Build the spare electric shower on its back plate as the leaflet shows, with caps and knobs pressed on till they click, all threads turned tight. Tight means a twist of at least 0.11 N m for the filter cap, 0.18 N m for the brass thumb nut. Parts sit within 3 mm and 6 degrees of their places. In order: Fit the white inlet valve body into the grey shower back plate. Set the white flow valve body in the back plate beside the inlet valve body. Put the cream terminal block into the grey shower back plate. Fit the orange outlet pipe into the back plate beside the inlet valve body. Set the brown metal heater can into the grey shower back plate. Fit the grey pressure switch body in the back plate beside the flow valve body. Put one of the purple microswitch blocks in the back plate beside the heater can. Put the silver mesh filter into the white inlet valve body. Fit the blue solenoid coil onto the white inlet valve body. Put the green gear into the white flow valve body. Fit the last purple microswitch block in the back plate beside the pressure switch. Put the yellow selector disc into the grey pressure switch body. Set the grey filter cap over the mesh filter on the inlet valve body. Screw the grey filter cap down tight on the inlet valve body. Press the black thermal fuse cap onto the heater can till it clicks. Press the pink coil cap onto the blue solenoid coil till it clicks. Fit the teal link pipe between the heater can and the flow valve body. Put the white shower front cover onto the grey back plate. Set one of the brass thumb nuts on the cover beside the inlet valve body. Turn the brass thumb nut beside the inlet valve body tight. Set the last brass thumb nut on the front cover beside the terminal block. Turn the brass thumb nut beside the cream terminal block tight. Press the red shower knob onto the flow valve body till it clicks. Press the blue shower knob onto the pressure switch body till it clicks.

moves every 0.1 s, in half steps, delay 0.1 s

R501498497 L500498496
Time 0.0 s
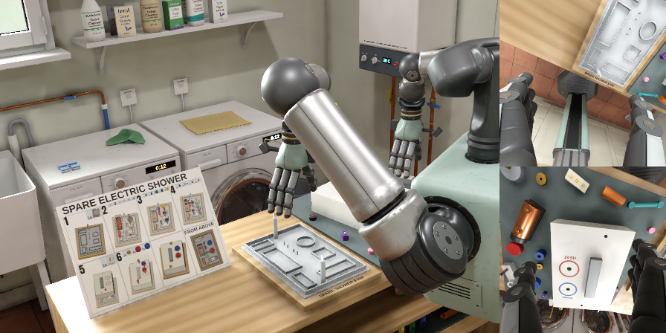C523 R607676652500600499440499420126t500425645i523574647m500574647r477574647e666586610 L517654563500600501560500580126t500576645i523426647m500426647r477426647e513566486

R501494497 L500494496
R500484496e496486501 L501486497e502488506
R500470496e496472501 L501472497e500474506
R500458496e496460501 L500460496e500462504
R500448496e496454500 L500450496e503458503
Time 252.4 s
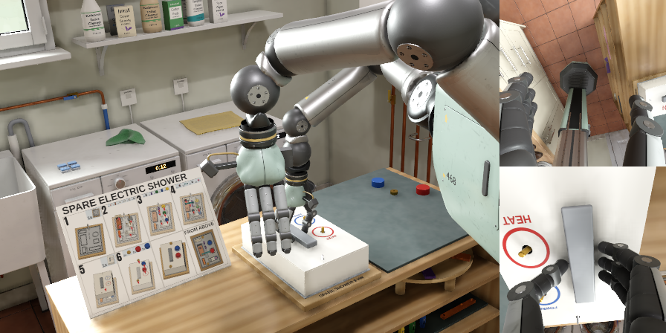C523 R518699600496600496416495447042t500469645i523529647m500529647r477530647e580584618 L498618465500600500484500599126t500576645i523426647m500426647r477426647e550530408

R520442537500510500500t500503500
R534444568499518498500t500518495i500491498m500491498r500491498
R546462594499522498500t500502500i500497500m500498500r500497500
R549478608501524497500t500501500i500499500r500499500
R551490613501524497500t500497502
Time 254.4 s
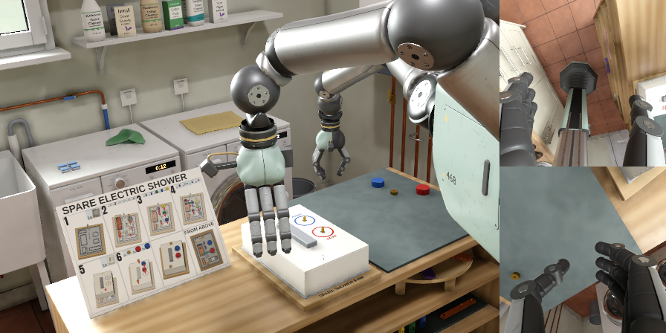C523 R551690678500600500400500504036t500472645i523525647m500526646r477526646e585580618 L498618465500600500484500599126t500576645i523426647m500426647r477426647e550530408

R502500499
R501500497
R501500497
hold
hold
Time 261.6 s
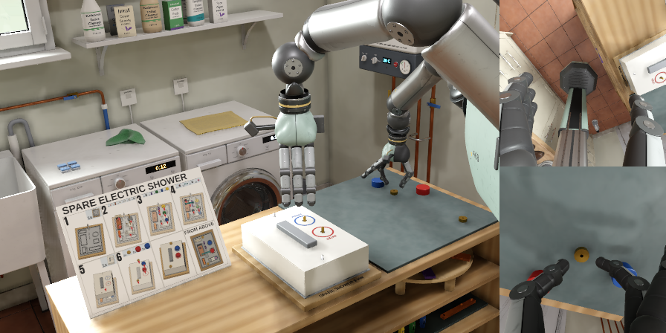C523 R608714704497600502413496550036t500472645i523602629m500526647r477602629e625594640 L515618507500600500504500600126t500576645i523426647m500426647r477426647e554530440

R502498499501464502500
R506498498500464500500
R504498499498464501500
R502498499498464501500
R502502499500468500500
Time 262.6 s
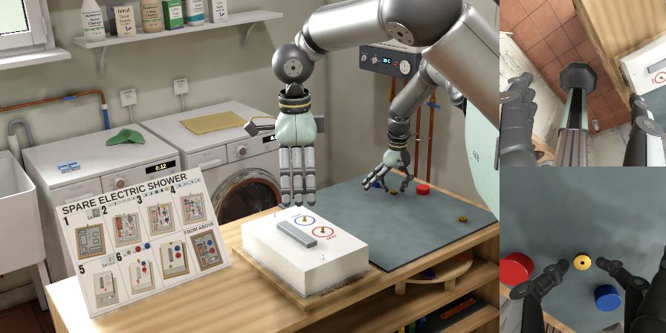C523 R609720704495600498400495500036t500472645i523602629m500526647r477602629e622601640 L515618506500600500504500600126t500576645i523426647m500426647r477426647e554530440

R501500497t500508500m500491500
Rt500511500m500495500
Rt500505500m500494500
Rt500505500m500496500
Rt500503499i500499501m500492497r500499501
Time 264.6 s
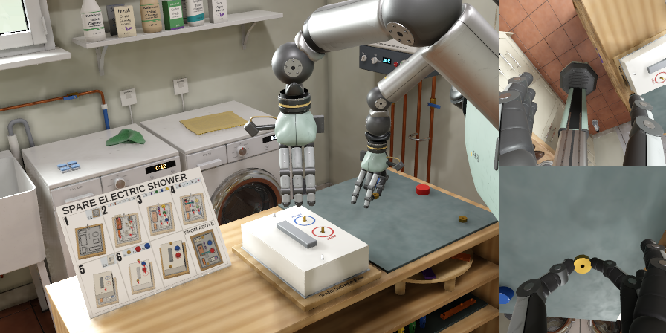C523 R582702656498600499435498424018t500481645i523582643m500517646r477584643e634576638 L515618507500600500504500600126t500576645i523426647m500426647r477426647e554530440

R441478392497446499500r500496502
R441478394500446500500
R441478392500446500500
R441478392499446498500
R441478392497446499500r500498501
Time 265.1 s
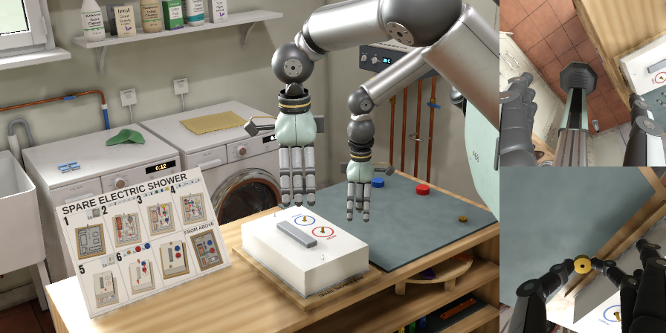C523 R565696627500600498481498402018t500481645i523578645m500517646r477581644e627583639 L515618507500600500504500600126t500576645i523426647m500426647r477426647e554530440

R441478392498446501500
R445480397500450500500
R453484415500458500500e426564489
R469488439499470498500e438532489
R476488451498476501500e449512489
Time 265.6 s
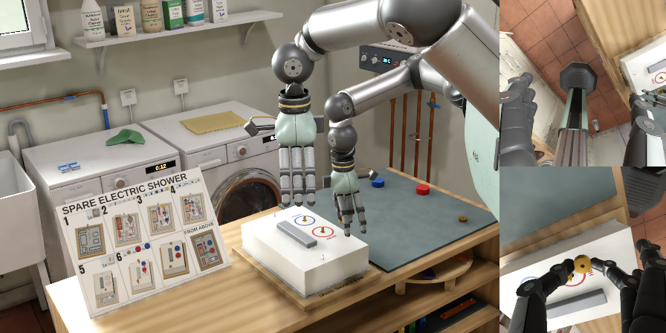C523 R550692600501600497528497404018t500481645i523578645m500517646r477579645e609602639 L515618506500600500504500600126t500576645i523426647m500426647r477426647e554530440

R478490453498478501500e446500488
R473490444500474500500e435492486
R458486422500462500500e409490474
R449488408497454499500e394492461
R451498414497458499500e400490456
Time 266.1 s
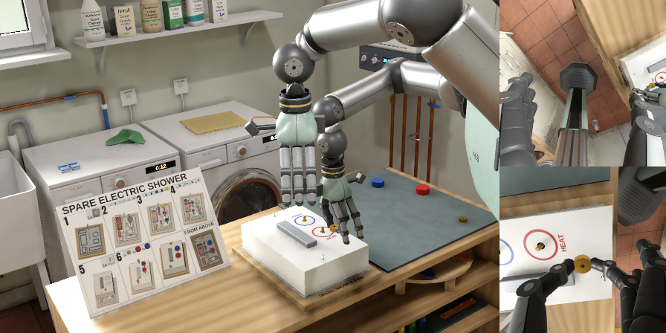C523 R542689584502600497553496415018t500481645i523578645m500517646r477579645e591602635 L515618507499600500504500600126t500576645i523426647m500426647r477426647e554530440

R465510434500468500500e427490463
R481522460499480503500e452488473
R496524484499492503500e478494487
R502512495e492500495
hold
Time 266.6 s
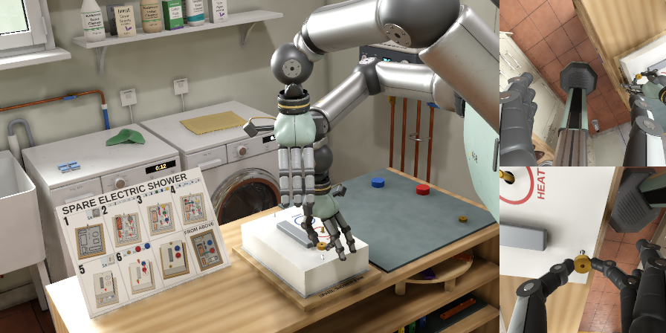C523 R533692570504600497573495432018t500481645i523578645m500517646r477579645e574600627 L515618506500600500504500600126t500576645i523426647m500426647r477426647e554530440

hold
hold
R501498497
hold
R504506499
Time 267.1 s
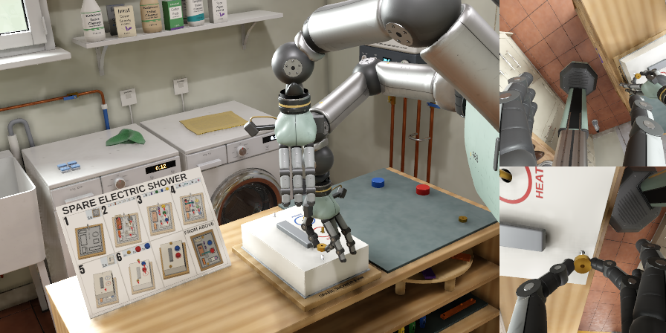C523 R533693570503600496573495432018t500481645i523578645m500517646r477579645e574600626 L515618506500600500504500600126t500576645i523426647m500426647r477426647e554530440

R505518496e492500495
R502518495e486496490
R500510496e488498492
R501506497e494498496
R502504499
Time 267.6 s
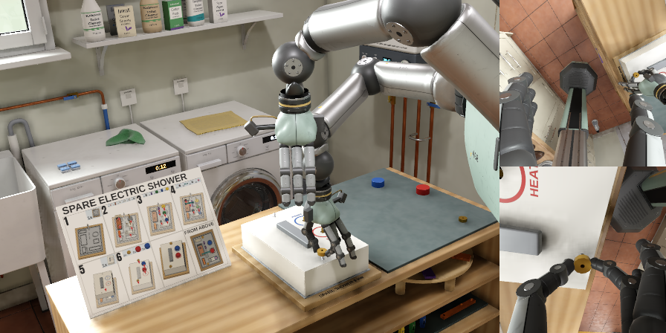C523 R533697569503600496573495432018t500481645i523578645m500517646r477579645e573599626 L515618507500600500504500600126t500576645i523426647m500426647r477426647e554530440

hold
hold
hold
hold
R503502497503498501500
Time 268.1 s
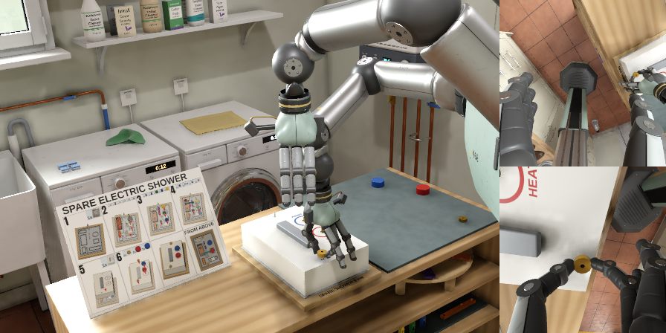C523 R533698569503600496573495432018t500481644i523578645m500517646r477579645e573599626 L515618507500600500504500600126t500576645i523426647m500426647r477426647e554530440

R505506496
R505506496501500502500
R502504499501508502500
R503500497501548502500
R503500497500590500500
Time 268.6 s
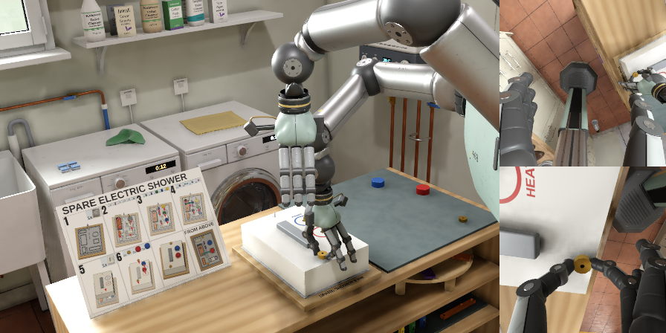C523 R533699569502600497572497431018t500481644i523578645m500517646r477579645e573600626 L515618507500600500504500600126t500576645i523426647m500426647r477426647e554530440

R503500497498610501500
R501500497498614501500e505506502
R501500497498616501500
R501500497500614500500
R501500497500614500500
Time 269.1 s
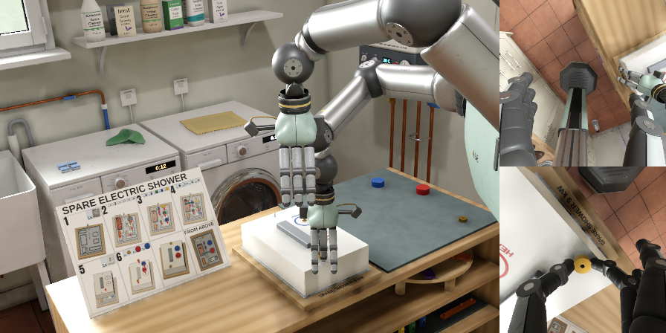C523 R533699569499600496495496400018t500481644i523578645m500517646r477579645e575602627 L515618507500600500504500600126t500576645i523426647m500426647r477426647e554530440

R501500497498616501500e499506498
R501500497498614501500
R501500497500614500500t500510496m500486495e492502495
R501500497500616500500t500503499m500495499
R501500497501608502500t500499500m500500501e492504495
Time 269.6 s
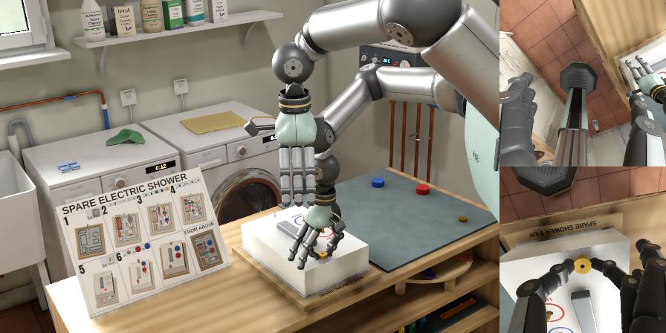C523 R533699569497600499406497466018t500481644i523578645m500517646r477579645e574603626 L515618507500600500504500600126t500576645i523426647m500426647r477426647e554530440

R501500497501566502500m500501500
R502500499500524500500t500499500
Rt500499500m500501499
Rt500497500m500502499
Rt500495500m500504500
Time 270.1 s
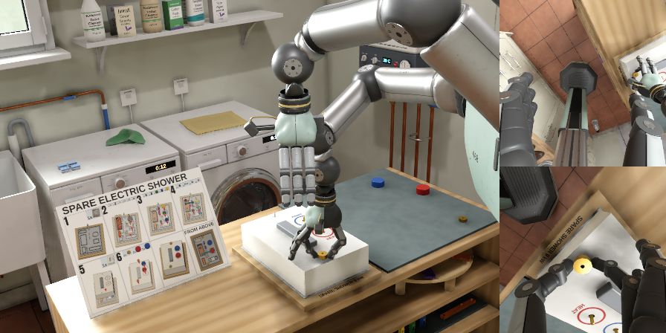C523 R533699569497600501402497517023t500479645i523578645m500519647r477579645e574604626 L515618507500600500504500600126t500576645i523426647m500426647r477426647e554530440

hold
R501498497500492500500t500498500i500511494m500503500r500511494
R501494497499452496500t500499500i500514492m500502500r500516490e490478495
R503492497500410494500i500517490r500517489
R501492497500390496500i500513491r500512491e490482495
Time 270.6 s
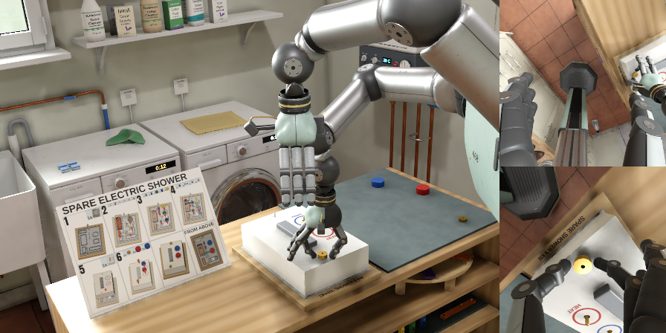C523 R533699569498600500400498501031t500475645i523585641m500523646r477587641e573602626 L515618507500600500504500600126t500576645i523426647m500426647r477426647e554530440

R504496499501386497500i500510492m500501500r500509493e492486496
R502498499500386500500i500508494r500506495
R504498499500384500500
R502498499500384500500r500502498
R502498499502386499500e492490496
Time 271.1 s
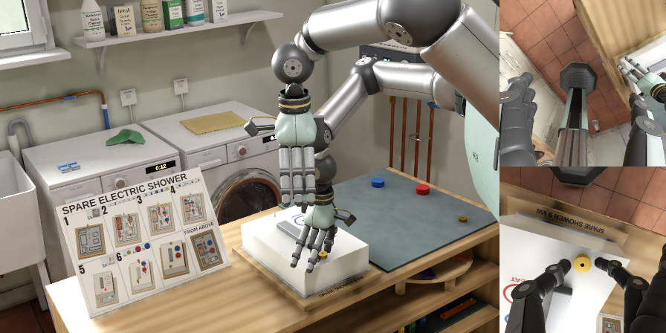C523 R533699569500600499441499420032t500474645i523601630m500524646r477601631e572599625 L515618506500600500504500600126t500576645i523426647m500426647r477426647e554530440

R501498497502386499500r500501499
R500498496500386500500
R501498497500386500500e495488498
R502498499500384500500
R504498499500386500500
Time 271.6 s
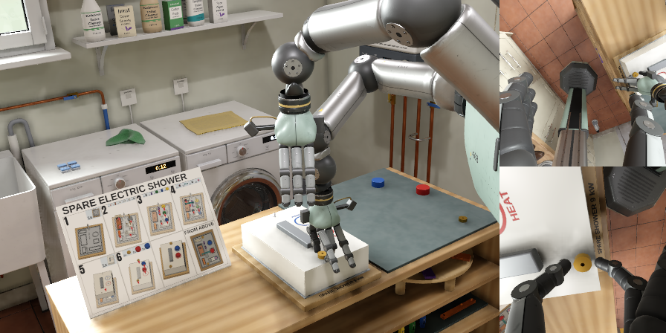C523 R533698569501600499552499415032t500474645i523602630m500524646r477602629e571596625 L515618506500600500504500600126t500576645i523426647m500426647r477426647e554530440

R504498499500386500500
R503498497501386502500e494490496
R501498497501388502500
R501498497500384500500
R501498497500394500500t500501500i500500499m500499500
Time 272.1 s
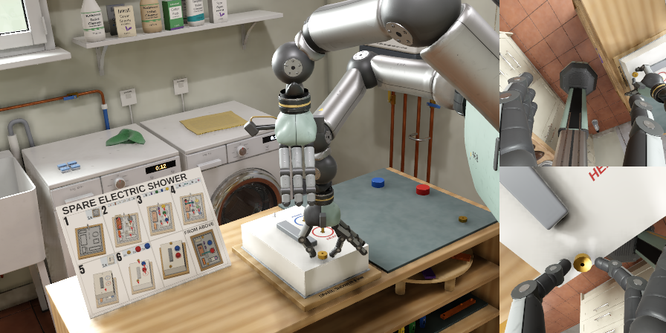C523 R533698569500600499600500505032t500474645i523602630m500524646r477602629e570594624 L515618507500600500504500600126t500576645i523426647m500426647r477426647e554530440

R501498497500434500500t500504500m500496500e492490496
R504498499
Rt500504500m500496500
R504498499t500504500m500496500
Rt500503499i500504497m500495499r500499501
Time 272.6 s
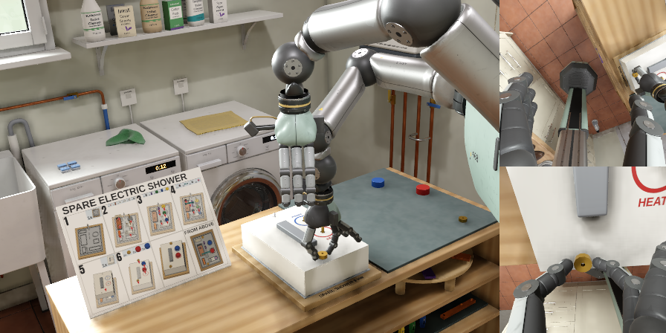C523 R533698569501600499584500554025t500478645i523598633m500521646r477602629e569592624 L515618506500600500504500600126t500576645i523426647m500426647r477426647e554530440

Rt500501500m500499500r500501500
Rt500502499m500496499
Rt500507498i500499500m500489496r500496504
Rt500512496i500495504m500482493r500494505
Rt500512496i500494505m500482493r500494505
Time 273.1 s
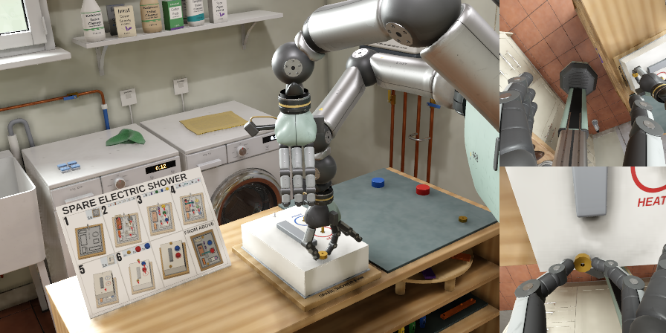C523 R533698569501600499585500553021t500480644i523601630m500518646r477602629e569593624 L515618506500600500504500600126t500576645i523426647m500426647r477426647e554530440

R501498497500504500500t500512496i500494505r500494505
R501500497500518500500i500494505m500482493r500494505
R501500497500554500500i500493505r500494505
R501498497500590500500i500493504r500494504
R501498497500608500500
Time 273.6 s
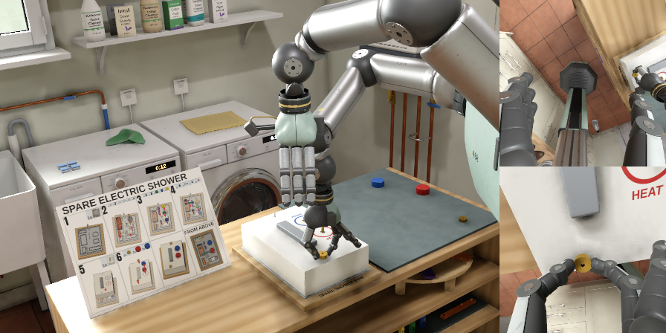C523 R533699569501600499593499536019t500481644i523593637m500517646r477593637e569593624 L515618506500600500504500600126t500576645i523426647m500426647r477426647e554530440

R502500499500612500500i500495503r500497502e499510498
R502500499500610500500i500493504r500496502
R503498497501612502500
R503498497500610500500e500506500
R501500497500614500500i500497501r500496502
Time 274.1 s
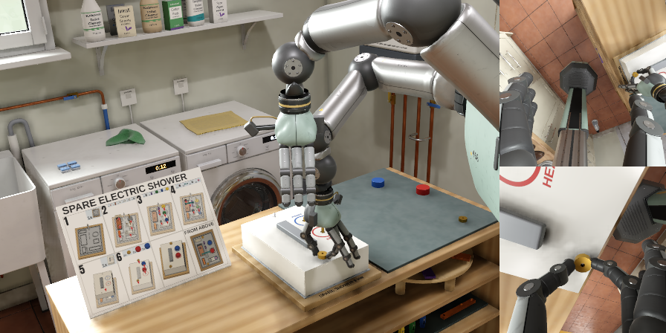C523 R533699569501600499585499448019t500481644i523584642m500517646r477587641e571596625 L515618506500600500504500600126t500576645i523426647m500426647r477426647e554530440

R501498497500614500500i500497501r500495502
R501498497500612500500
R501500497500610500500i500498501r500496502e497504497
R501500497500612500500r500496502
R501500497500610500500
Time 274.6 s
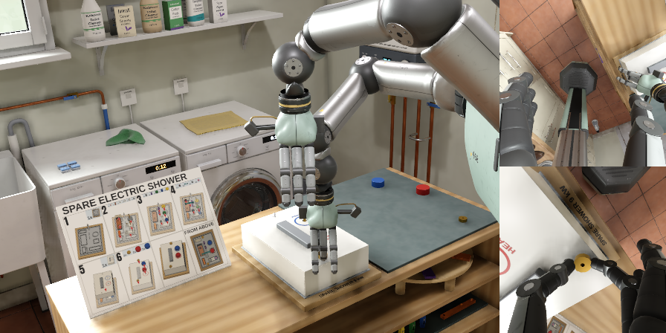C523 R533699569500600499486499401019t500481644i523579645m500517646r477580644e571598625 L515618507500600500504500600126t500576645i523426647m500426647r477426647e554530440

R503498497500612500500
R503498497500610500500
R503500497500612500500t500509497m500487495e500506500
R503500497500612500500t500503499m500495499
R503498497500604500500t500499500m500501500r500501500
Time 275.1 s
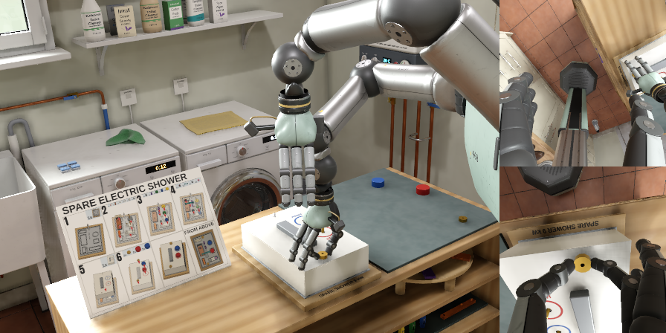C523 R533699569500600499407500462019t500481644i523578645m500517646r477577645e572600625 L515618507500600500504500600126t500576645i523426647m500426647r477426647e554530440

R503500497500566500500
R501500497500524500500t500499500
Rt500499500m500500499r500499500
Rt500497500m500502500r500499500
Rt500496500m500504500
Rt500496500
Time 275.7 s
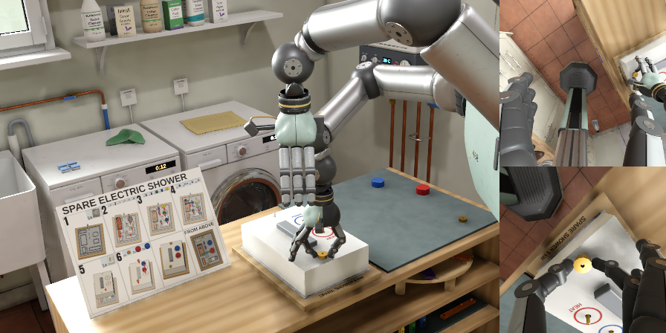C523 R533699569500600499401501511024t500478645i523578645m500520646r477577645e572602625 L515618506500600500504500600126t500576645i523426647m500426647r477426647e554530440

R503498497500492500500i500508496r500509496
R504496499500454500500i500514492r500516491e495490498
R504496499501412502500i500517490r500519488
R502496499501392502500i500513491m500501500r500516489
R502496499500388500500i500511492r500511492
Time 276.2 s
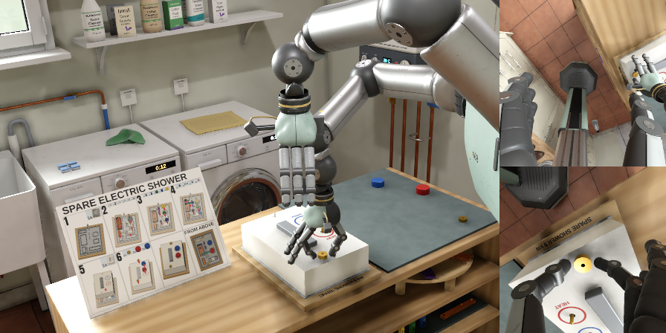C523 R533699569500600499403500477031t500474645i523589639m500523646r477591638e572600625 L515618506500600500504500600126t500576645i523426647m500426647r477426647e554530440

R502496499500386500500i500508493r500506495e494490496
R501498497500388500500i500506495
R501498497500384500500r500501499
R502500499500384500500r500503497
R502498499501388502500i500501499e495486498
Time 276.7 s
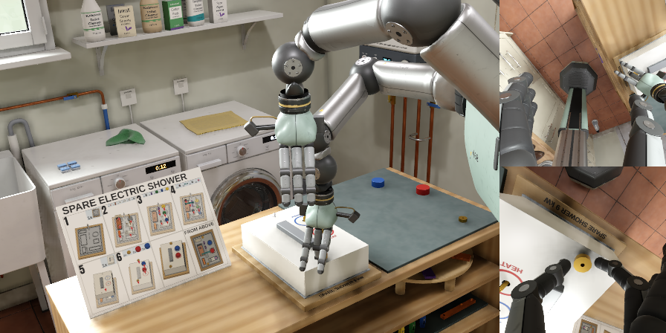C523 R533699569500600499463499407032t500474645i523601630m500524646r477600632e572599625 L515618507500600500504500600126t500576645i523426647m500426647r477426647e554530440

R504498499501388502500
R503498497500388500500
R504498499502386499500
R502498499503388501500r500504496
R501498497500388500500e492488495
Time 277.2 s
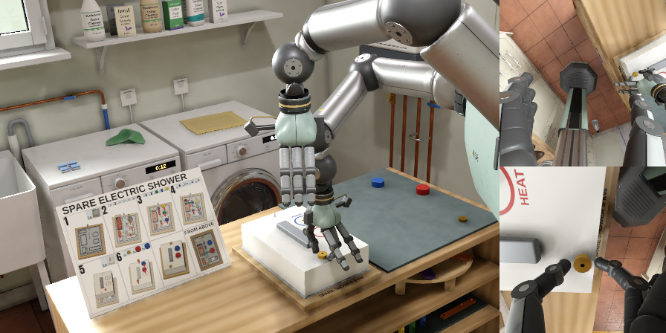C523 R533699569501600499564499423032t500474645i523602629m500524646r477600632e571596625 L515618506500600500504500600126t500576645i523426647m500426647r477426647e554530440

R501498497500388500500r500503498
R501496497500386500500
R503498497500386500500
R501498497500386500500e492488495
R502498499500386500500
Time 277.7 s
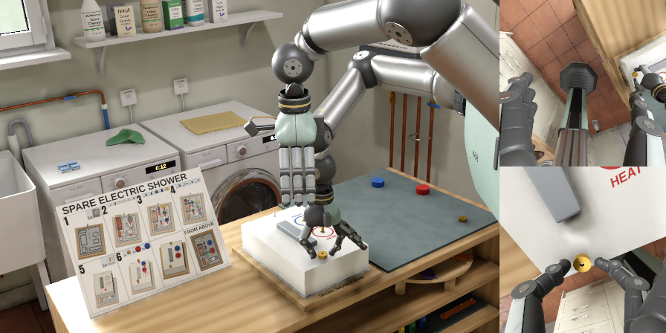C523 R533699569501600499596499528032t500474645i523602629m500524646r477602630e570594624 L515618506500600500504500600126t500576645i523426647m500426647r477426647e554530440

R501498497500394500500t500501500m500499500
R504498499501432502500t500504500m500496500
R504498499501476502500
Rt500504500m500496500
R501498497t500504500m500496500
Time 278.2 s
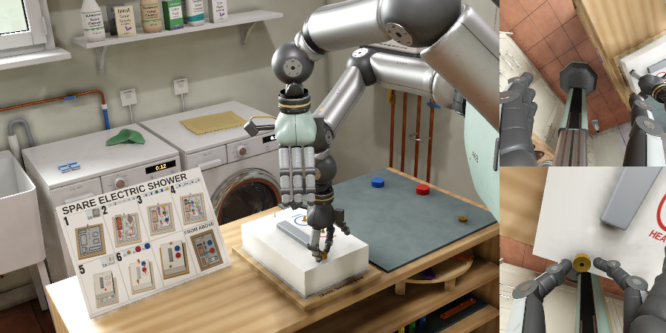C523 R533699570500600500553500585027t500477645i523602629m500521646r477603629e569592624 L515618506500600500504500600126t500576645i523426647m500426647r477426647e554530440

Rt500502500i500500501r500499501
Rt500505498i500498502m500492497r500496503
Rt500509496i500495504m500486494r500494505
Rt500511496i500494505m500484494r500494505
R502498499500506500500t500512496i500494505m500483494r500494505
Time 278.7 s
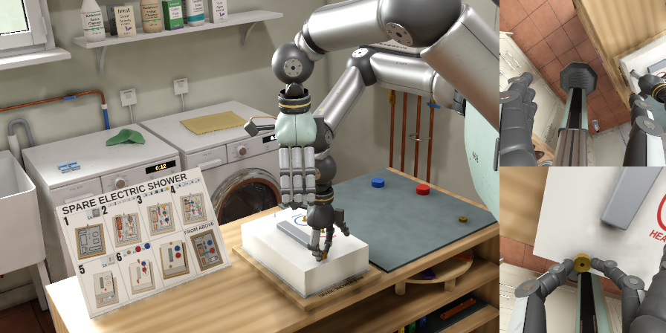C523 R533699569501600500553500585020t500479644i523601631m500517645r477599632e569592624 L515618506500600500504500600126t500576645i523426647m500426647r477426647e554530440

R501498497500518500500i500494505m500484494r500494505
R501498497500554500500i500493505r500493505e496502500
R502498499500592500500i500493505r500493504
R502498499500608500500i500493504r500493504
R502498499500610500500i500493504r500493504e500508500
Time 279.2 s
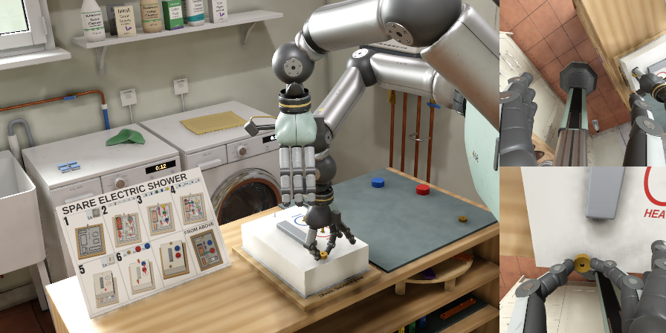C523 R533699569501600499582500558019t500480644i523591638m500517645r477590639e570593624 L515618506500600500504500600126t500576645i523426647m500426647r477426647e554530440

R502500499500612500500i500493504r500493504
R502498499500612500500i500493504r500493504
R502498499500614500500i500493503
R502498499500614500500e500504500
R502498499500612500500
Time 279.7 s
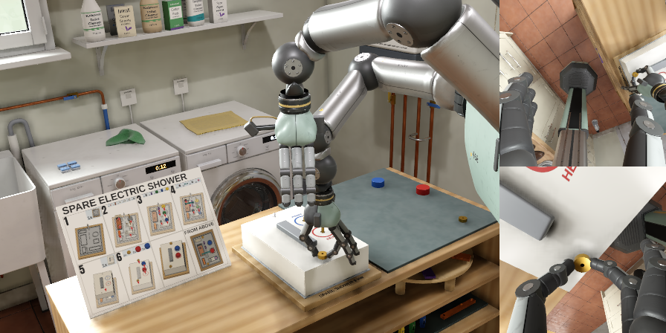C523 R533699569501600499591499458019t500480644i523581644m500517645r477580644e571596625 L515618506500600500504500600126t500576645i523426647m500426647r477426647e555530440

R502498499502612499500
R504498499502610499500
R504500499500612500500e500504500
R504500499500612500500
R503498497500612500500
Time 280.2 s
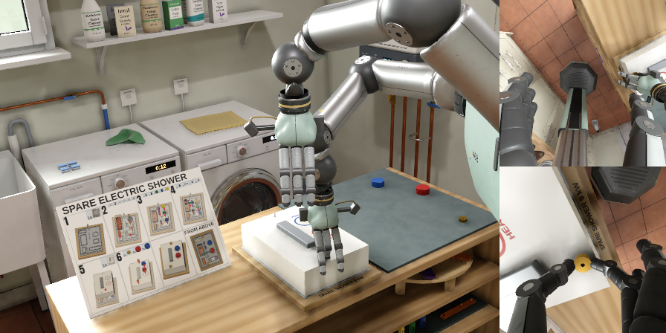C523 R533699569500600499508499400019t500481644i523578644m500517646r477579645e571598625 L515618506500600500504500600126t500576645i523426647m500426647r477426647e554530440

R503498497500614500500
R503498497500612500500
R503500497500610500500e497504497
R503498497500610500500t500508497m500487495
R503498497500612500500t500503499m500495499
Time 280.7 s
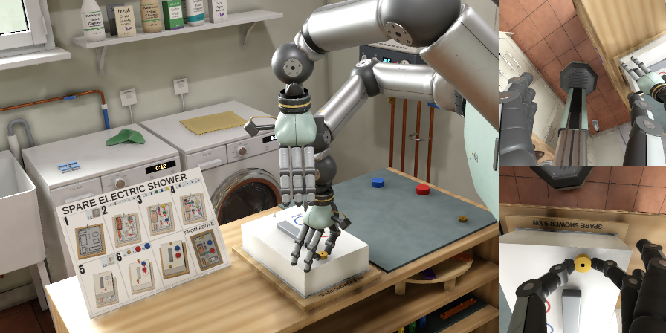C523 R533699569500600499417500444019t500481644i523578644m500517646r477579645e572600625 L515618507500600500504500600126t500576645i523426647m500426647r477426647e554530440

R503500497500606500500t500499500m500501500
R503498497500566500500
R503498497502524499500t500499500
Rt500499500m500500499
Rt500496500i500502499m500502500r500502499
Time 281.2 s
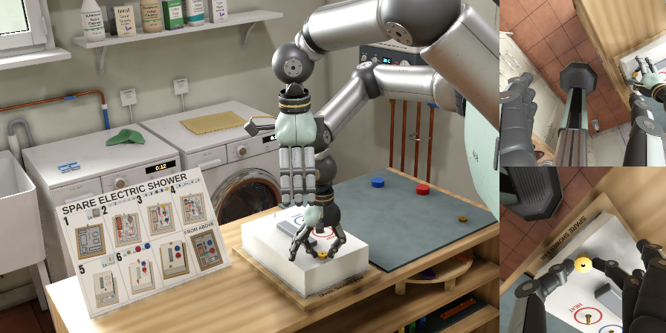C523 R533699569500600499401500511022t500480644i523578644m500520646r477579645e572602625 L515618507500600500504500600126t500576645i523426647m500426647r477426647e554530440

R502498499m500503500
hold
R501498497500492500500i500508496r500508496
R501498497498452501500t500499500i500512493m500502500r500513492e497492499
R502496499498408501500t500499501i500517490r500516489
